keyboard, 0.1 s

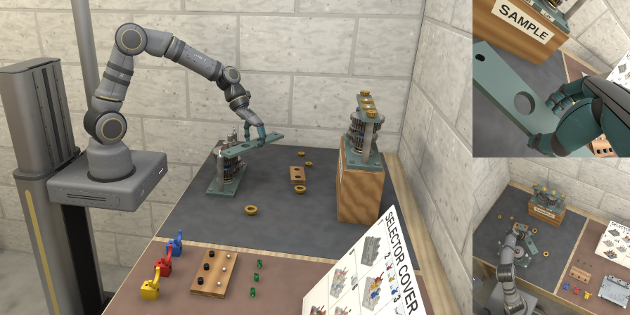R 56 478 1180, 0 100 0, 68 0 -73, 38, tips 13 14 105, 20 64 105, 5 64 105. Base. Camera 1478, 0 41 91, 100 0 0

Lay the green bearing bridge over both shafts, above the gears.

> a10 r4 w9 q4 x15
